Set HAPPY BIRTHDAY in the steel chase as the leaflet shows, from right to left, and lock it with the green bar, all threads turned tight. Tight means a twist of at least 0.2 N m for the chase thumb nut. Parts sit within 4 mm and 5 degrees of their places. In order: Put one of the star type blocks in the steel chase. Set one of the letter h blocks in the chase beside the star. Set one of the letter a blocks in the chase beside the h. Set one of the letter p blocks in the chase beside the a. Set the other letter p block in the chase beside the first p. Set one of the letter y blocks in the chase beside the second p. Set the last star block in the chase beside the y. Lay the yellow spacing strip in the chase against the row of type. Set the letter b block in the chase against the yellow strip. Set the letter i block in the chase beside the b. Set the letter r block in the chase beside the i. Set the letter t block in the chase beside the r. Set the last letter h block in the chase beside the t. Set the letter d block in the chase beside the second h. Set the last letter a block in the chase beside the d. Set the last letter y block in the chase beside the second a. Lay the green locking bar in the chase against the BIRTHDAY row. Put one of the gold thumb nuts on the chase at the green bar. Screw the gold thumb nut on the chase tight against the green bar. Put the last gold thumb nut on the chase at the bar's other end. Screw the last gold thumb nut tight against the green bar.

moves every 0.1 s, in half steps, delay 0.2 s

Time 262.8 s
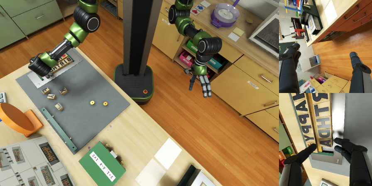C565 R364705374479596520568529432046t500468645i512531647m488531647e443628410 L593657329516562423489579561126t500575645i512426647m488426647e570632443

R510482466481560492500
R515484462467572492500
R517478462455576498500
R519472461446576507500
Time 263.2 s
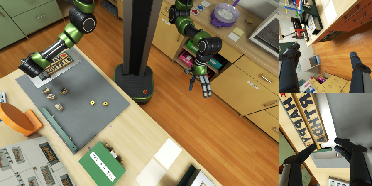C565 R365702370487598517548521415046t500468645i512531647m488531647e439626405 L593657329516562423489579561126t500575645i512426647m488426647e570632443

R522468463443576515500
R523466461444578517500
R525464457448580517500
R522462451453584508500
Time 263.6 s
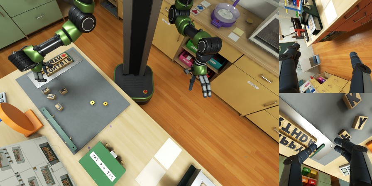C565 R369697362485598492504492400046t500468645i512531647m488531647e439626407 L593657329516562423489579561126t500575645i512426647m488426647e570632443

R524462449457586497500
R522464449460588487500
R522466449463588478500
R521468447466588472500
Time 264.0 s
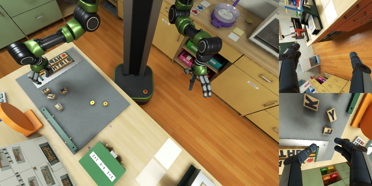C565 R372691353472593476457465417046t500468645i512531647m488531647e443628411 L593657329516562423489579561126t500575645i512426647m488426647e570632443

R521470447470586468500
R519476447483584462500
R518480449498580456500
R514486454514572454500
